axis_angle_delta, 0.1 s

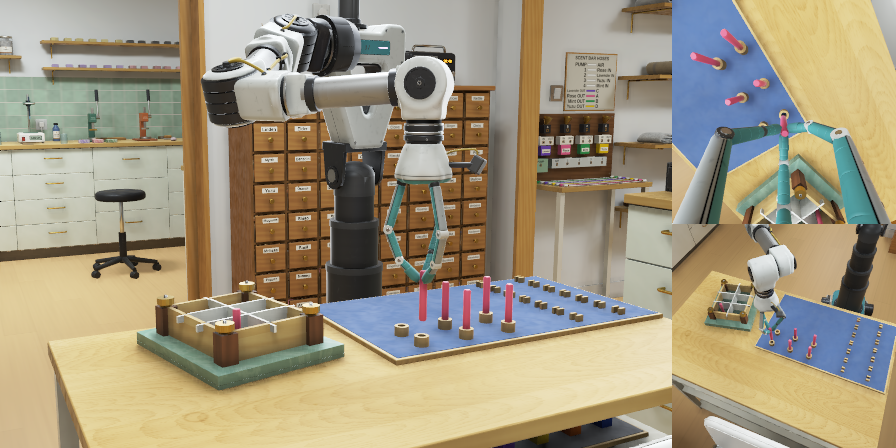R 622 -351 883, 1 0 -100, 32 -95 0, 7, tips 0 -10 198, 10 6 199, -7 4 199. Base. Camera 1464 -1134 1145, -80 58 -16, 59 81 0

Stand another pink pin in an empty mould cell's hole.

position: -0.1 0.0 1.8; rotation: -0.83 0.52 -0.18 0.1; gripper: 0.0; thumb: 0.0 0.8 -0.3; index: -1.3 -0.7 -0.5; middle: 1.2 -0.7 -0.5
base: 0.0 0.0 0.0
